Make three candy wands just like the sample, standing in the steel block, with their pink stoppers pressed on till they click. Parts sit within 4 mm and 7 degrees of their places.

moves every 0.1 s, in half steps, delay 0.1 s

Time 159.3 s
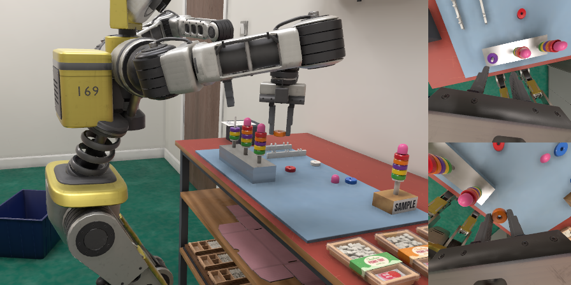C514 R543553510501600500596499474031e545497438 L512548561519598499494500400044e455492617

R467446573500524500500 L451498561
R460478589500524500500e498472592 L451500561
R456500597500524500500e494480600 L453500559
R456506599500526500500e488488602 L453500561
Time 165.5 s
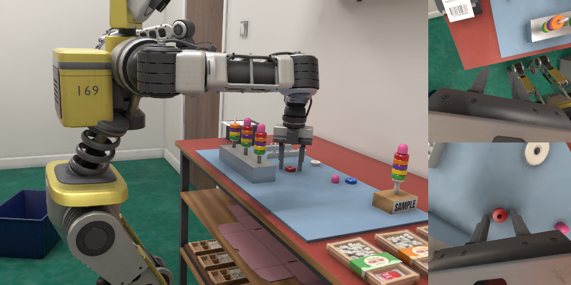C514 R560593542500600500597500477044e546518474 L484548595518598499494500400044e410508625

hold
hold
R500500500500500500480
hold
hold
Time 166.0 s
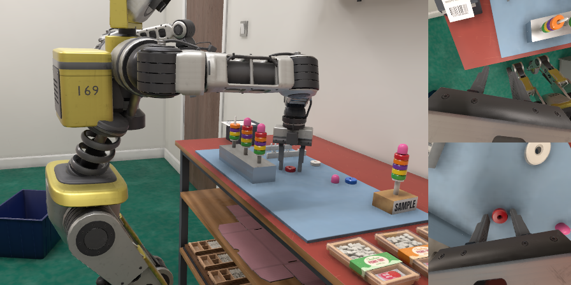C514 R560593542501600500597499476031e546518474 L484548595518598499494500400044e410508625

hold
R500488500
R500464502500504500500
R494438504500510500500e500460496
R486416508500516500500
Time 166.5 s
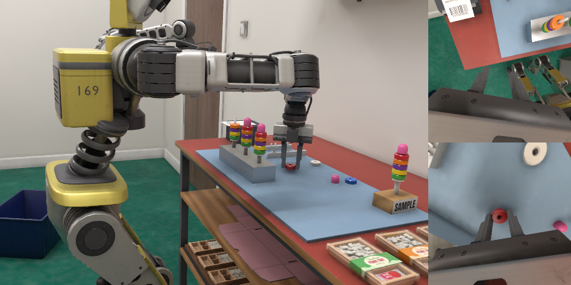C514 R560588543501600500597500474031e546514474 L484548595518598499494500400044e410509625

R472406515498522500500
R454406523498524502500
R439416531500524502500
R429426537500524500500e481454530
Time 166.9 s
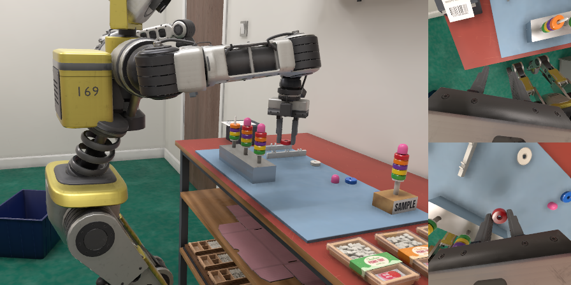C514 R552568547500600500591500459031e544504476 L484548595518598499494500400044e410509625

R419438542500524500500e475454538
R411448544500526500500
R411456544500524500500
R415458544500522500500
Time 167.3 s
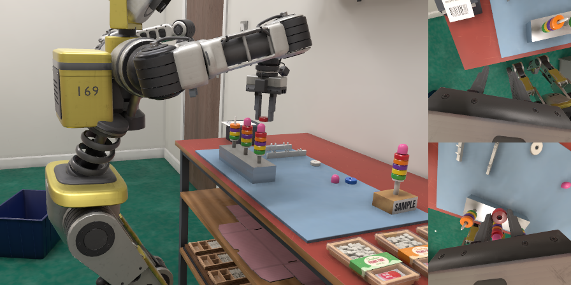C514 R534556555501600500582499443031e538495485 L484548595518598499494500400044e410509625

R427464537500520500500
R443474529500516500500
R464484519500510502500
hold
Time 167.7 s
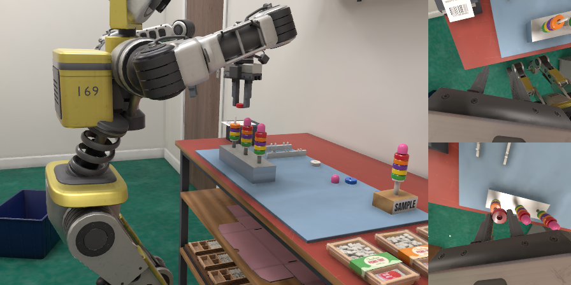C514 R520549563501600500574499432031e532492493 L484548595518598499494500400044e410509625

R498498500
hold
R500500500
R500512500
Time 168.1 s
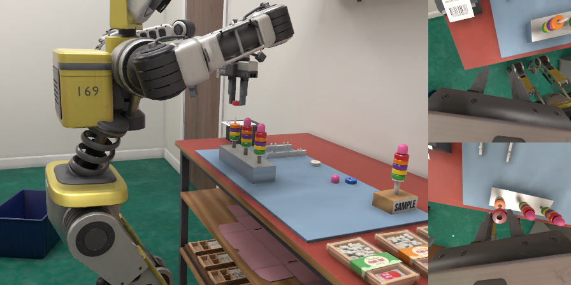C514 R519548563500600499573499432031e532492493 L484548595518598499494500400044e410509625

R496534496502500498500e504504498
R496542494
R498532496
R500522500
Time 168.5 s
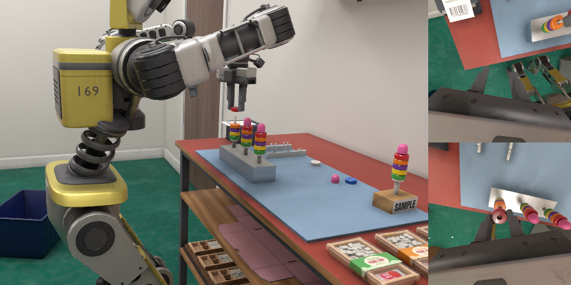C514 R518555562501600500573499432031e533494492 L484548595518598499494500400044e410509625

R500518500
R500522500
R500526500
R500526500
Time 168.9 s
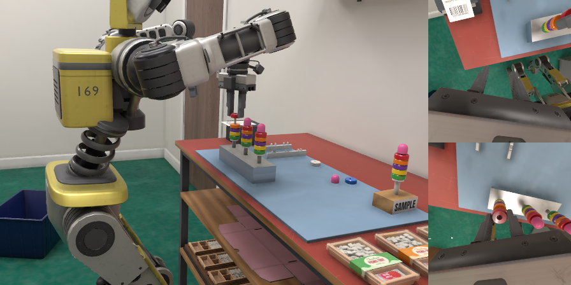C514 R518559562501600500573499432031e534496493 L484548595518598499494500400044e410509625

R500520500
R500512500
hold
hold
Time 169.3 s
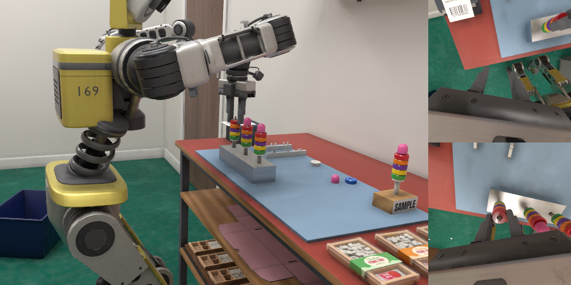C514 R518563562501600500573499432031e534498493 L484548595518598499494500400044e410509625

R502500500500500500513
hold
hold
R500500500
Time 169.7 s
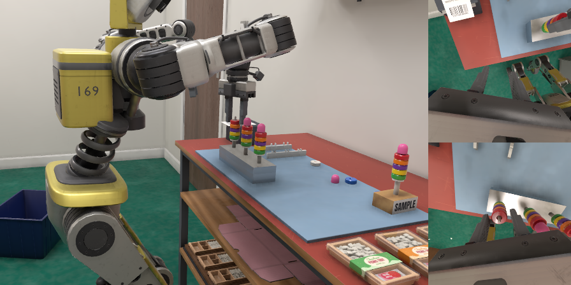C514 R518563562501600500573499432044e534498493 L484548595518598499494500400044e410509625

R500496500
R500478500500504500500
R504458498500508500500
R518442490500518500500
R538440477500526500500e505466470
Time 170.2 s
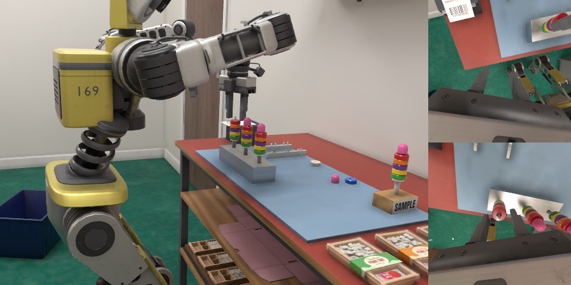C514 R519557562501600500570499429044e534494491 L484548595518598499494500400044e410509625

R559472463500530500500e517478458
R575512453500532500500e529502449
R581536450500534502500e531514447
R581542450500534502500e529520451
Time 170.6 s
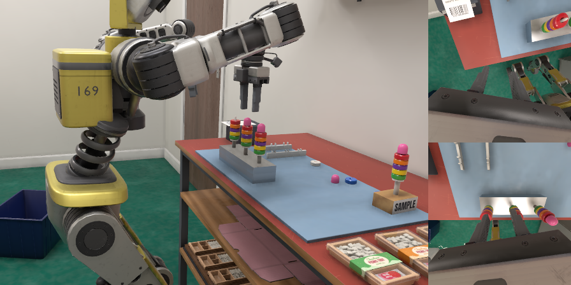C514 R533553554501600500552500414044e539493481 L484548595518598499494500400044e410509625

R579544450500532500500
R579544450498532500500
R579544450498532500500
R579544450500532500500
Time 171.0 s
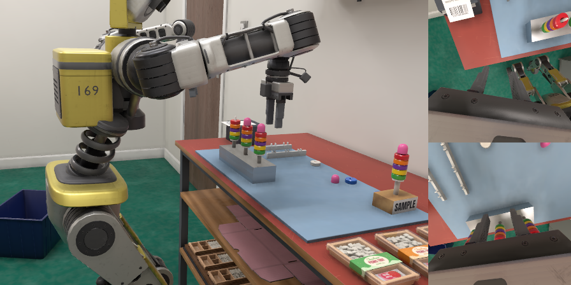C514 R550563543500600500529500404044e544498471 L484548595518598499494500400044e410508625

R581544450500532498500
R581544450500534498500e509518470
R579544450500534500500
R577542452500532500500
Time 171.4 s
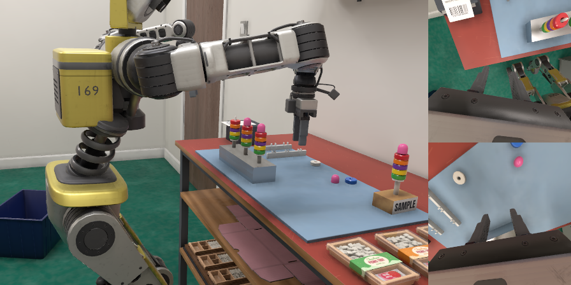C514 R567572532500600500504500400044e547503464 L484548595518598499494500400044e410509625

R575542453500530500500
R571538457500528500500
R557530465500524498500
R540522475500516498500
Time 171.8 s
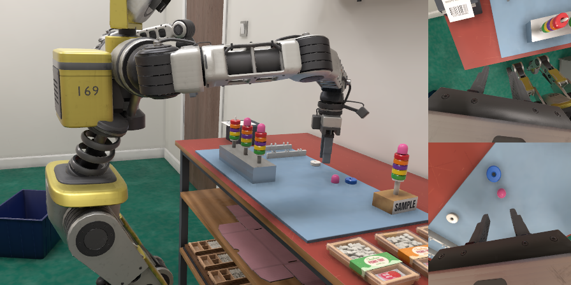C514 R583581522499600500482500402044e548510462 L484548595518598499494500400044e410508625

R522512488500508500500
hold
hold
hold
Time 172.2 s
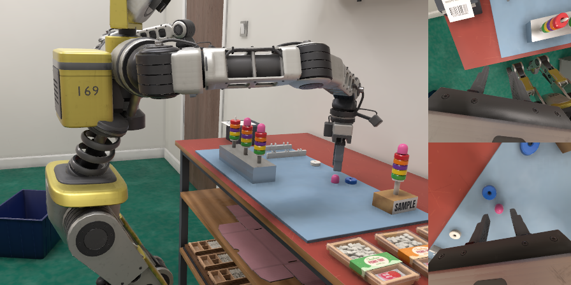C514 R587583520499600500477500403044e548512462 L484548595518598499494500400044e410508625

R500520502500500498492
R500540502
R500542500 L500500500
R500530500e498510504
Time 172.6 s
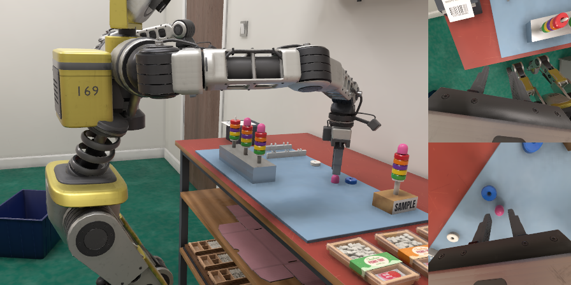C514 R587589520500600500477500403036e548515463 L484548595518598499494500400044e410508625

R500520500e500506506
R500514502e498504504
hold
hold
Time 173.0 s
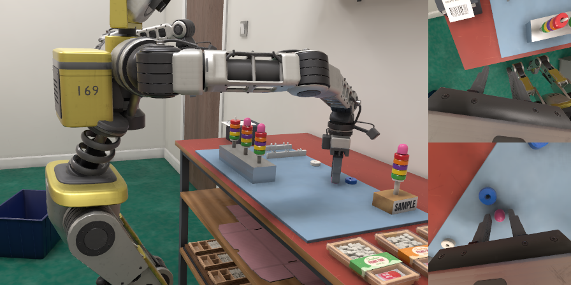C514 R587593520500600500477500403036e548516464 L484548595518598499494500400044e410508625

hold
R500500500500500500464
hold
hold
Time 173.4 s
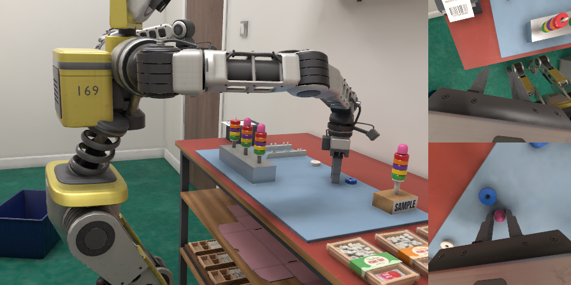C514 R587593520500600500477500403021e548516464 L484548595518598499494500400044e410508625

hold
R500496500
R496478502500498500500
R490456506500494500500
R468440519500486500500
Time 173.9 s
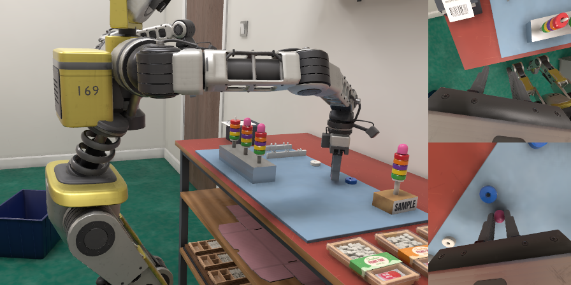C514 R586588521500600500479500402021e548513463 L484548595518598499494500400044e410508625

R445436535500480500500
R427440545500478500500
R417446552500476500500e492460518
R415452554500476500500e488458524
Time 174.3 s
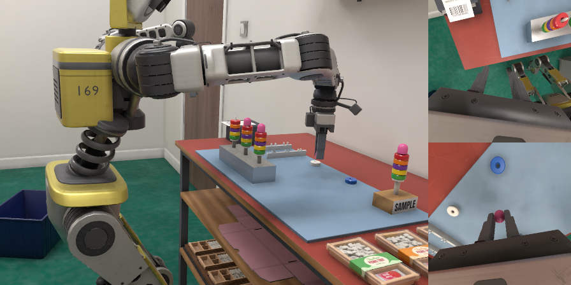C514 R571575530501600500495500400021e547505464 L484548595518598499494500400044e410508625

R415454554500476502500
R413458554500476502500
R411460556500474500500
R411460556500474500500
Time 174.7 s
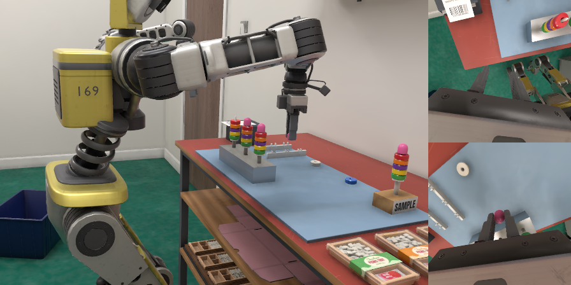C514 R553566542501600500514500401021e544499471 L484548595518598499494500400044e410508625

R413460556498476500500e475472550
R413460556500476500500
R413460554500476502500
R415462552500476502500
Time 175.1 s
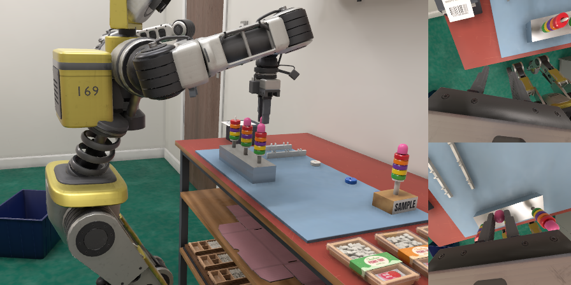C514 R534557554501600500531500405021e539494482 L484548595518598499494500400044e410509625

R421464550500478500500
R437470539500482500500
R457480527500488500500
R478490514e486490514
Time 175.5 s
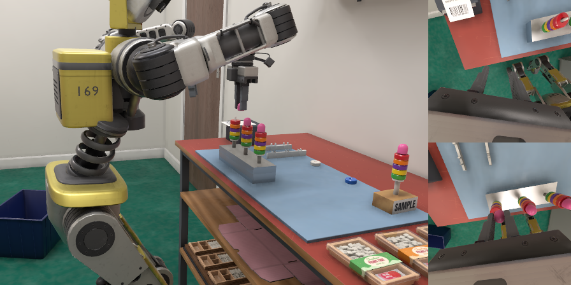C514 R520551562501600500544499410021e533491492 L484548595518598499494500400044e410509625

hold
R500500502
hold
R500502500
R498514498500498502500
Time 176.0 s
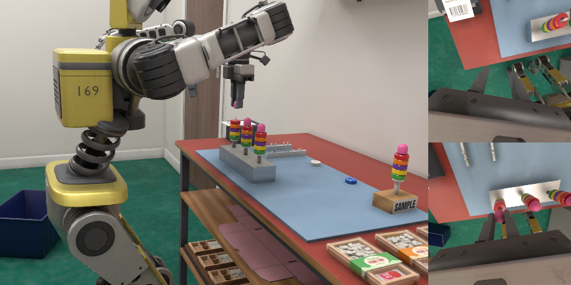C514 R519550563501600500544499410021e532490493 L484548595518598499494500400044e410508625

R494526496
R496526496
R498520498
R500516500
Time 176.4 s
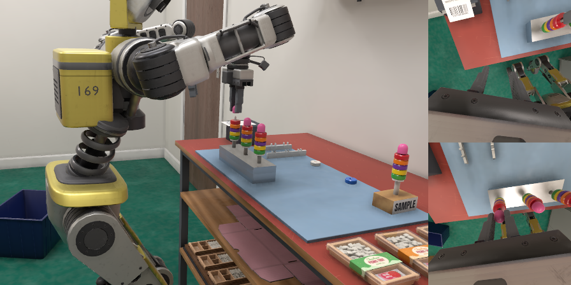C514 R518555562500600500545500411021e533493492 L484548595518598499494500400044e410508625

R500514500
R500514500
R500512500
R500508500
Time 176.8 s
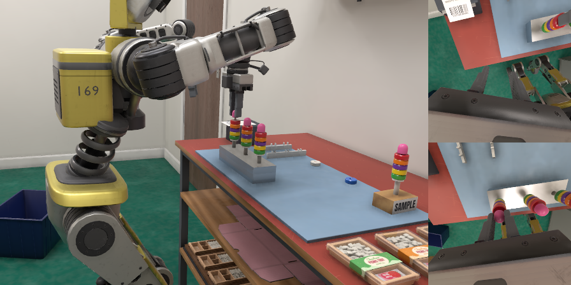C514 R518558562500600500545500411021e533494493 L484548595518598499494500400044e410508625

hold
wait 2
R500506500
R500514500
R500518500
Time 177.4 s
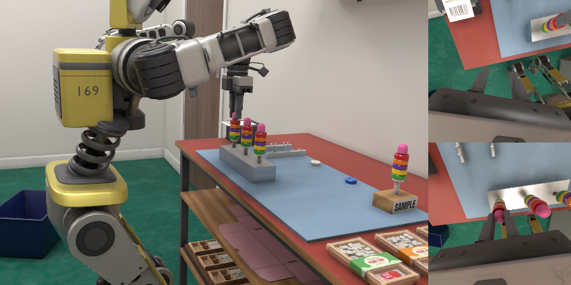C514 R518559563500600500545500411021e533495493 L484548595518598499494500400044e410508625

R500524498
R500526498
hold
hold
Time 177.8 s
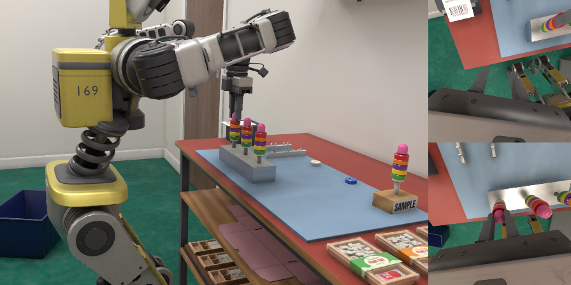C514 R518559563500600501545500411021e534495493 L484548595518598499494500400044e410508625

R500522498
R500512498
R500500498
R500488498
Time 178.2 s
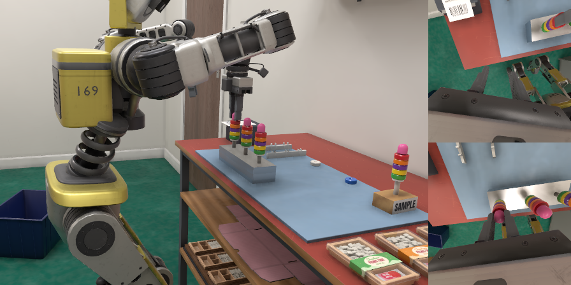C514 R518560563500600500545500411021e533495493 L484548595518598499494500400044e410509625

R500478498e496484498
R500482500
hold
hold
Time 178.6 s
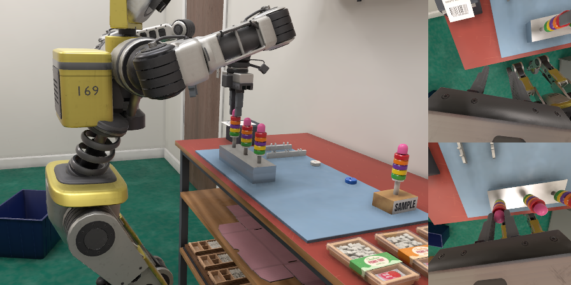C514 R518557563500600500545500411021e533493493 L484548595518598499494500400044e410508625

hold
R500508498
R500516498
R500516498
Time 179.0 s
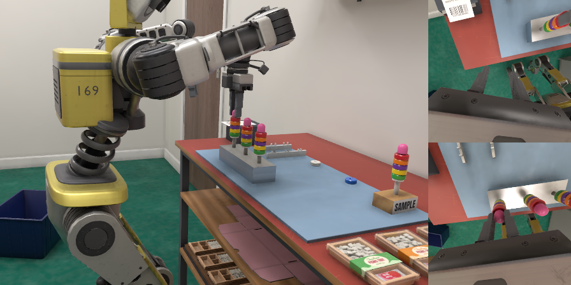C514 R518558562500600500545500411021e533494493 L484548595518598499494500400044e410508625

R500510500
hold
hold
R498500500500502500523
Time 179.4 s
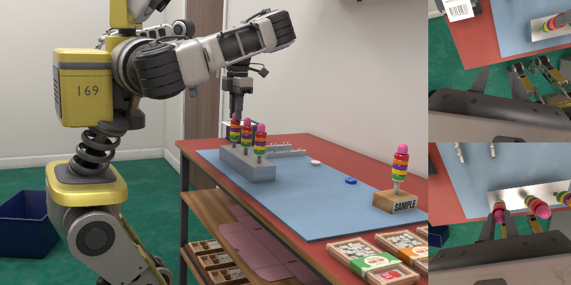C514 R518560562500600500545500411021e533495493 L484548595518598499494500400044e410508625

hold
hold
hold
R500498498
R500478496
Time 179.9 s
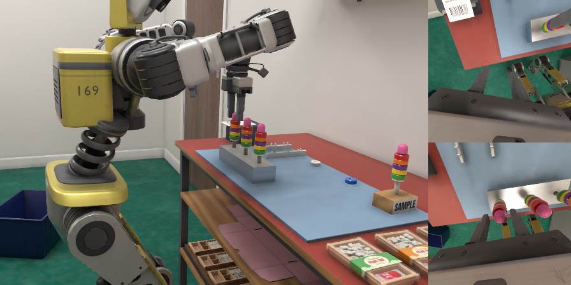C514 R518560562500600500544500410044e533495493 L484548595518598499494500400044e410508625

R502456490
R501448464
R499454432e519462438
R498470408e526468417
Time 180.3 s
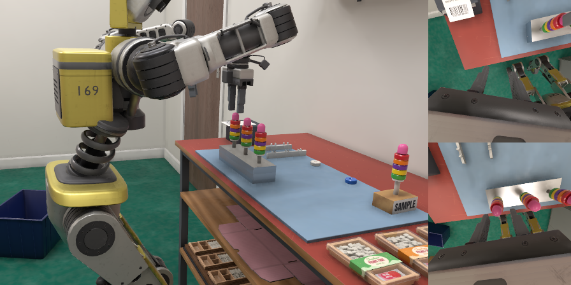C514 R518551557500600500544500410044e536488485 L484548595518598499494500400044e410508625

R498486396e530480405
R498496392e526488403
R498498390e520492402
R498500390498500502500e514496400
